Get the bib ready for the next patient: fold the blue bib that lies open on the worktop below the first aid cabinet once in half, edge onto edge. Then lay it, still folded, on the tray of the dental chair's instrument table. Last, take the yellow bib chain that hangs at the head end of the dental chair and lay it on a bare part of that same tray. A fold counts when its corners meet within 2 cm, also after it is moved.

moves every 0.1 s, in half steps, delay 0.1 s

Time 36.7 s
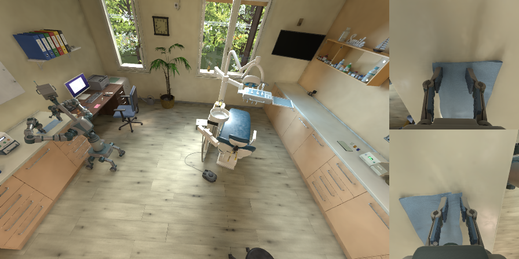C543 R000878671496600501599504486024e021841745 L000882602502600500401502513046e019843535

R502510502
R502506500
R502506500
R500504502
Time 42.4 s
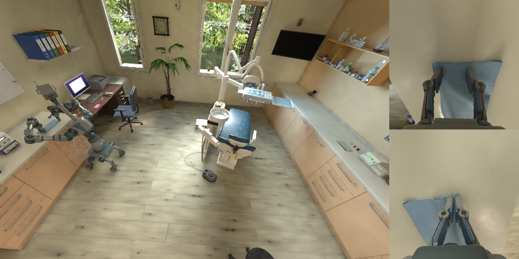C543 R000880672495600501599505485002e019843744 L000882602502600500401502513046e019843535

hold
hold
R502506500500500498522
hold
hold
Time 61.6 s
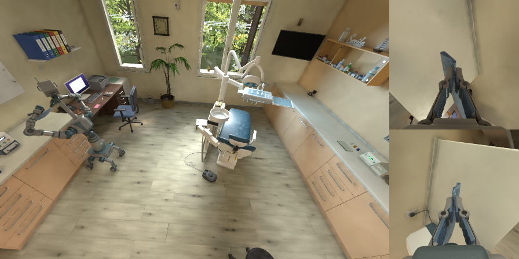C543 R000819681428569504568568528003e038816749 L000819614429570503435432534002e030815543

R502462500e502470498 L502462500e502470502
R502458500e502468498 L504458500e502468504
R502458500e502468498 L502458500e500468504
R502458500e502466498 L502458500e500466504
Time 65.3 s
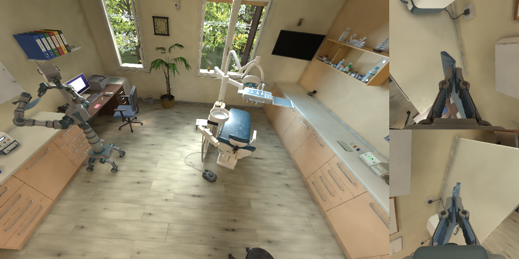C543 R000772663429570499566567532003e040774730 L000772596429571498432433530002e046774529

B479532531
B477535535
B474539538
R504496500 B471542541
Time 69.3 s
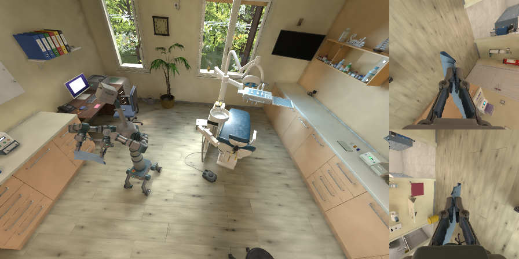C543 R243772450480570432489567573003e192774519 L307772432481571432452433444002e385773465

hold
hold
hold
hold
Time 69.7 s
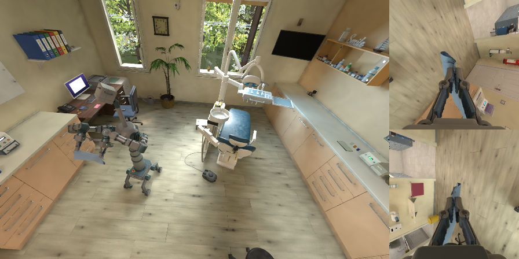C543 R242772450480570432489568573003e192774519 L307772432481571432452433444002e385773465

hold
B501501501
B503503502
B505505504
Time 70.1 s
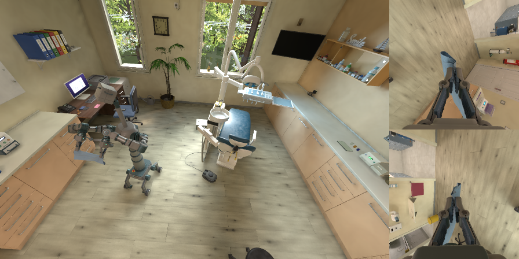C543 R243772450480570432489568573003e193774518 L307772432481571432452433444002e386773464

B508508506
B511510508
B513513510
B516515512
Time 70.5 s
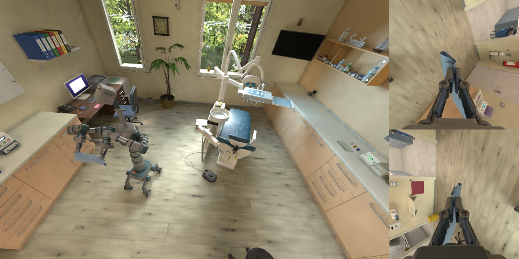C543 R248772443482570431487568573003e197774510 L313772426483571431453433442002e391773461

B518517513
B521519515
B523521517
B525523518
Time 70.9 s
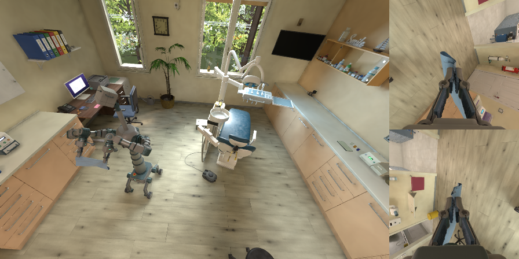C543 R259772430485570431484568572003e205774494 L324772416486571431456433440002e401773454

B527526520
B529528522
B532530523
B534532525
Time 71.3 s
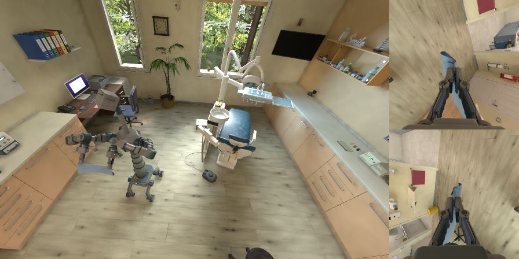C543 R276772412489570430479568571003e217774472 L342772402491571430460433438002e416773445

B536535526
B537536528
B539538529
B541539530
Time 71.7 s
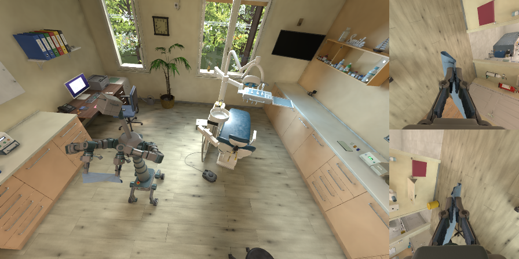C543 R299772390495570429473568569003e236774446 L366772386496571429465433435002e436773435

B542541531
B544543533
B545544534
B547545535
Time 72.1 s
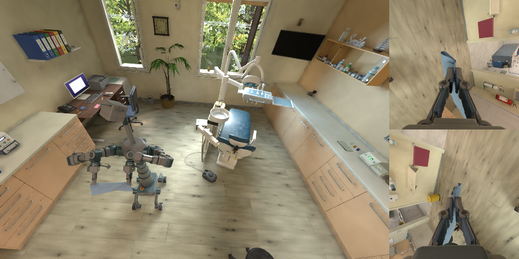C543 R328772366502570429467568566003e260774416 L395772369503571429472433431002e460773425

B548547536
B549548537
B550549538
B551550538
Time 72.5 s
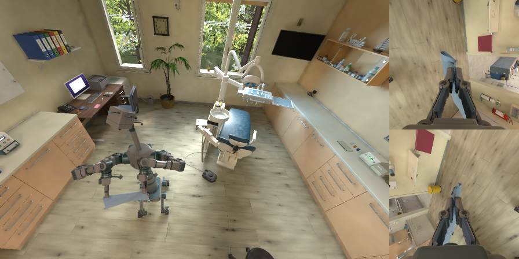C543 R364772344510570430460567562003e291774386 L430772354511571430479433429002e489773417

B552551539
B552552539
B553553540
B554553540
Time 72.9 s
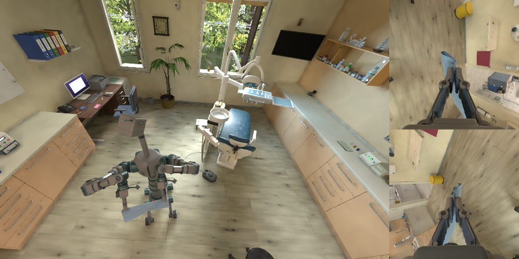C543 R405772325518570431453567557003e328774357 L470772342519571432488433427002e521773412

B554553541
B554554541
B555554541
B555554541
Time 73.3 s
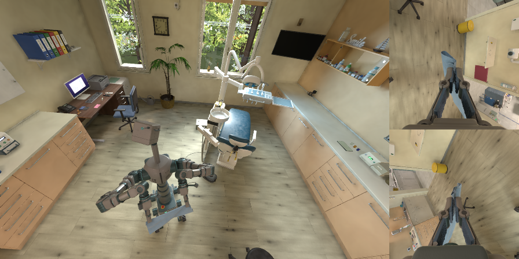C543 R450772310527570434446567550003e369774332 L512772335528571435497433426002e554773411

B555554541
B554554541
B554553541
B554553541
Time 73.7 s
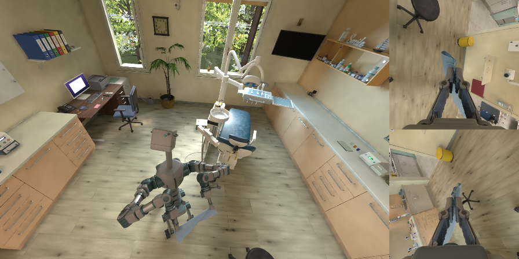C543 R497772301535570438440567543003e413774313 L555772334536571439507433426002e587773413

B554553540
B553552540
B552551539
B551550538
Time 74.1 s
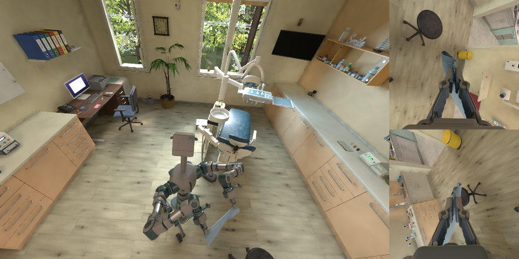C543 R543772297542570443435567535003e458774299 L597772337543571444515433427002e618773420

B550550538
B549549537
B548547536
B547546535
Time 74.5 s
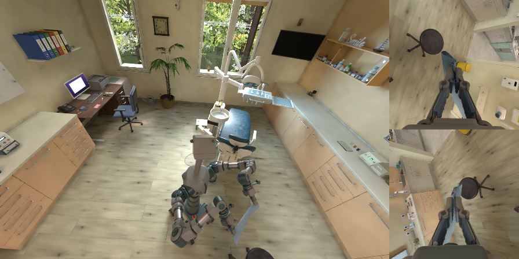C543 R586772299548570448432567528003e501774292 L635772345549571449523433430002e647773430

B546545535
B545543534
B543541532
B541540530
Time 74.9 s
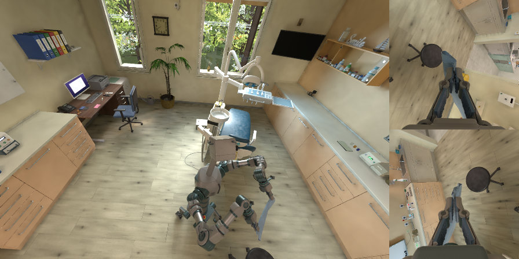C543 R625772305553570453429567521003e541774289 L668772356554571454531433432002e672773441

B540539529
B538537529
B536535527
B534533525
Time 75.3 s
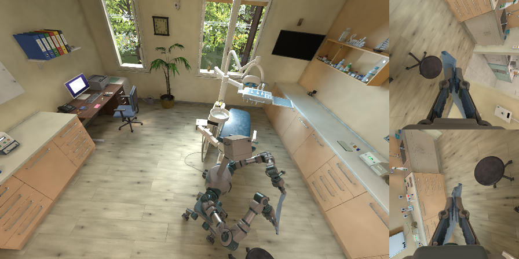C543 R657772314557570458428567515003e575774290 L696772368557571459536433435002e692773453

B532531524
B530528523
B528526521
B526524519
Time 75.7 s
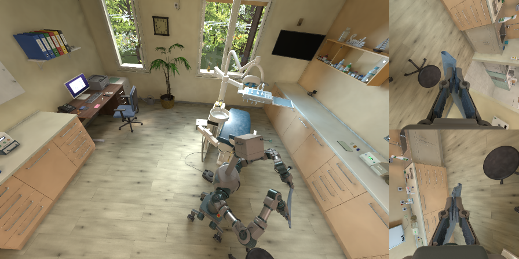C543 R681772323560570462427567509003e601774293 L717772379560571463541433438002e707773463

B524523517
B522520516
B519518514
B516516512
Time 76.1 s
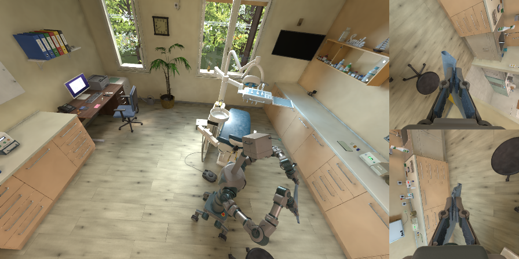C543 R699772329562570465426567506003e620774296 L732773388562571466544433440002e717773471

B514513510
B512511509
B509508507
B507506505
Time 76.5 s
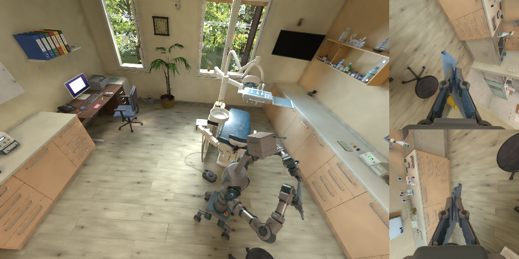C543 R709772334563570466426567504003e630774298 L740773393563571468546433441002e723773476

B504504503
hold
hold
hold
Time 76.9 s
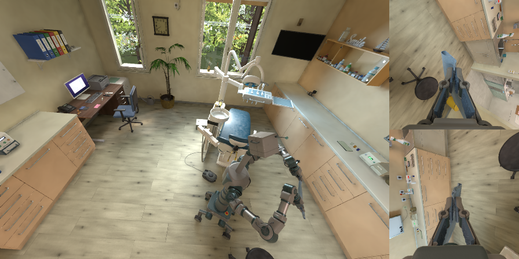C543 R710772335563570467426567503003e632774298 L740772394563571468546433441002e724773477

hold
hold
hold
hold
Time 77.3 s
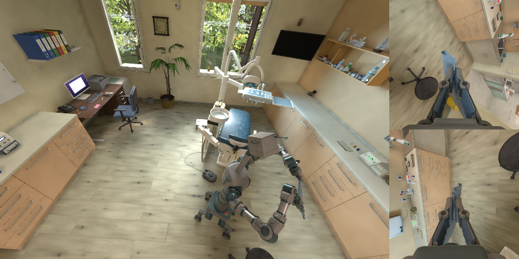C543 R710772334563570467426567504003e632774299 L740772394563571468546433441002e724773477

hold
B501500501
B503501502
B507503504
B511505506
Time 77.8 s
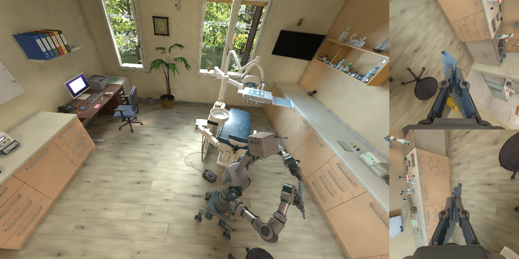C543 R711772334563570467426568503003e635774299 L741772394563571468546433442002e725773478

B514506509
B518507511
B521509513
B525510516
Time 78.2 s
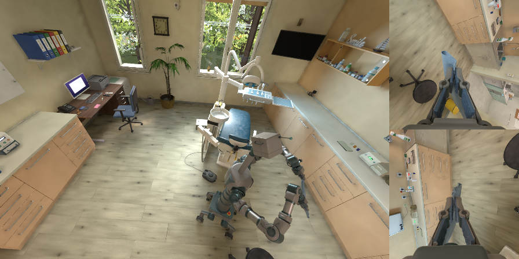C543 R722772337564570469426568501003e647774299 L750772397564571471548433443002e731773480

B528512518
B532513520
B535515521
B538516523
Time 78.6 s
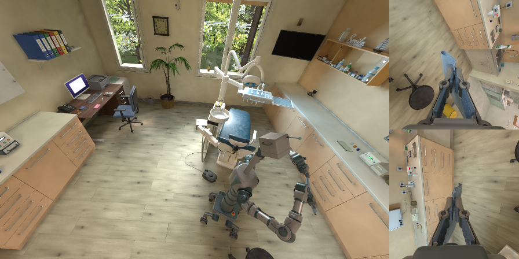C543 R744772343566570474426568496003e668774300 L768772405566571475551433446002e742773486

B540517526
B543518528
B547520529
B549522530
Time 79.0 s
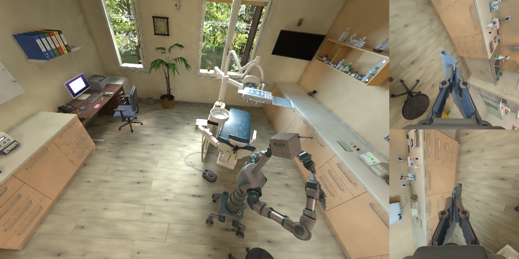C543 R767772351568570479427568490003e698774303 L787772415568571480555433450002e756773495

B551523532
B554523534
B557524536
B558526537
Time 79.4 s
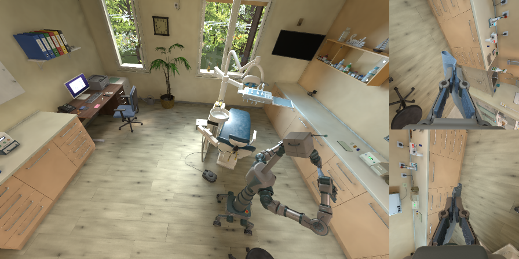C543 R799772366570570486428568483003e735774311 L812772432569571487560433456002e773773508

B560527538
B562527539
B563528540
B564529541
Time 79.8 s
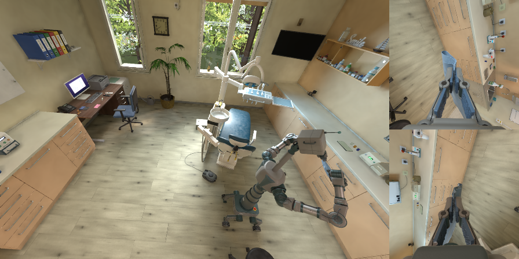C543 R833772387571570494431568475003e776774325 L839772453570571495565433464002e791773525

B566529542
B567529542
B568530543
B569531543
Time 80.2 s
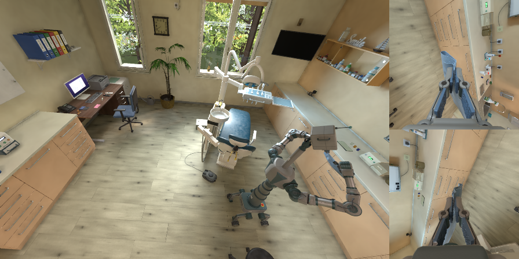C543 R872772417571570504435568465003e819774345 L867772484570571505569433473002e807773545

B569531544
B569531544
B570531544
B570531544
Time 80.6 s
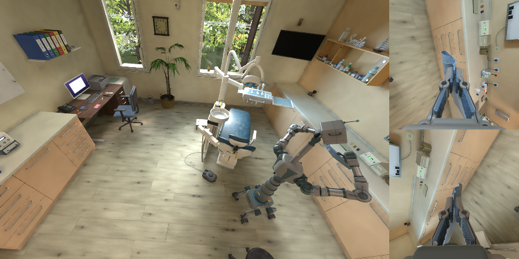C543 R899772446570570513440568458003e860774371 L887772512569571514572433482002e822773568

B569531544
B569531544
B569531543
B568530543
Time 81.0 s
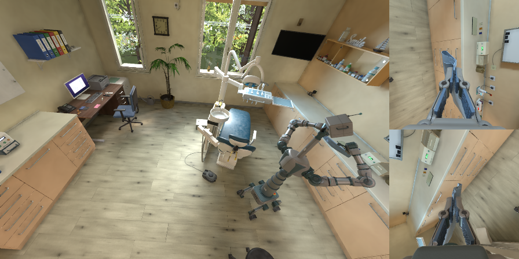C543 R929772487567570523447567449003e897774403 L907772550567571524574433493002e834773593

B566530542
B565529541
B564528540
B563528540
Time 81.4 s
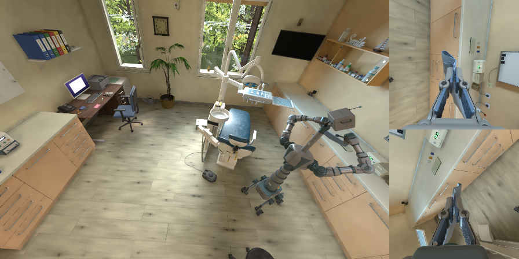C543 R947772520564570530453567443003e928774437 L918772580564571531574433501002e841773618

B561527539
B559526537
B557525536
B555524535
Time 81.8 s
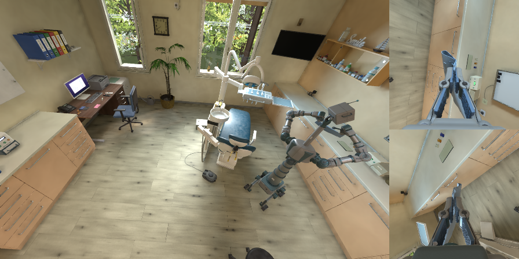C543 R962772556560570537459567438003e953774471 L926772613560571538574433509002e846773641

B553523534
B551522532
B548521530
B545520528
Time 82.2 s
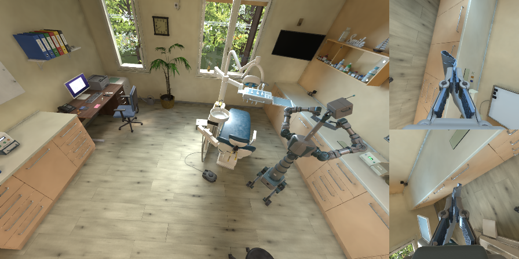C543 R971772588557570543466567435003e970774503 L930772641556571543572433517002e847773661

B542518527
B540517525
B536515523
B533514521
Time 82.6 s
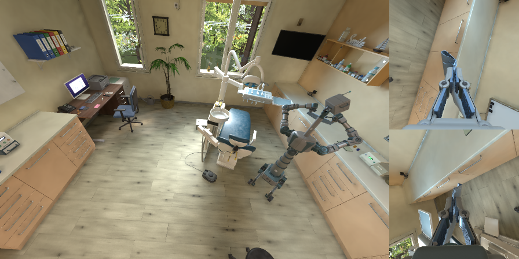C543 R976772617553570547471567432003e982774529 L931773666552571548571433523002e847773677

B530512519
B527511517
B523510514
B520509512
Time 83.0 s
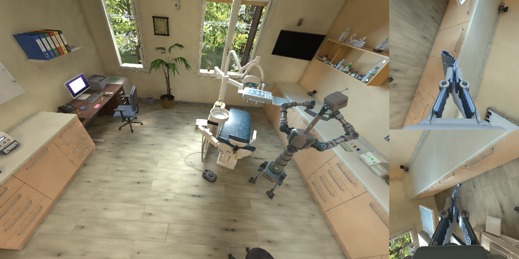C543 R978772631551570550474567431003e988774547 L931772679550571550570433526002e846773688

B517507510
B513505508
B509503506
B505502504
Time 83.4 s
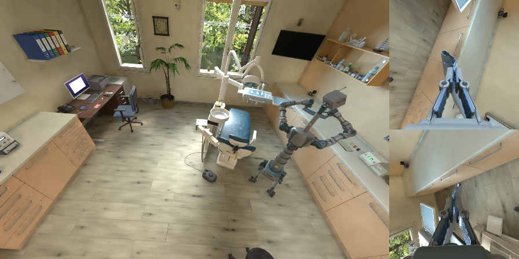C543 R978772640549570551476567430003e991774555 L930773686548571551569433528002e845773693

hold
hold
hold
hold
